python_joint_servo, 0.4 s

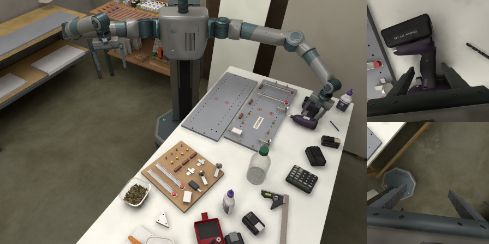R joints 107 73 -74 127 -66 112 -131, 404 -388 1163, 0 0 -100, 17 -98 0, 128. L joints 90 76 -121 52 113 -74 114, 435 798 827, -12 -11 -99, 59 80 -15, 83. Torso joints 714. Base. Camera 1630 66 1971, -70 -4 -71, -3 100 -2
right.servo_j([1.873, 1.270, -1.299, 2.210, -1.144, 1.947, -2.281])
right.gripper.move(0.128)
left.servo_j([1.565, 1.321, -2.118, 0.900, 1.974, -1.297, 1.991])
left.gripper.move(0.083)
torso.move(0.714)
base.move(0.000, 0.000, 0.000)

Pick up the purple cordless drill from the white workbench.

left.servo_j([1.560, 1.316, -2.116, 0.889, 1.981, -1.300, 1.984])
left.gripper.move(0.035)
